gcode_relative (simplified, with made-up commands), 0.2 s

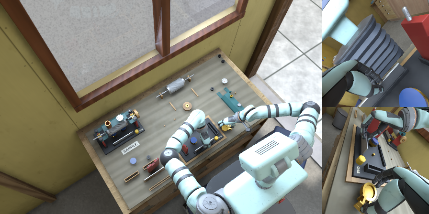R 374 -195 46, 0 0 -100, 62 78 0, 48, tips 13 9 104, 20 70 105, 5 69 105. L 355 -18 67, -5 -3 -100, 100 -3 -5, 0, tips 13 -34 105, 21 -46 106, 5 -46 105. Base. Camera 45 435 1609, 37 -22 -90, -55 -83 -3

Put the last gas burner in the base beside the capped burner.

T1 G91 G1 X0.0 Y0.0 Z0.0 A0.0 B0.0 C0.0 S47.8
T2 G91 G1 X0.1 Y-0.2 Z-3.8
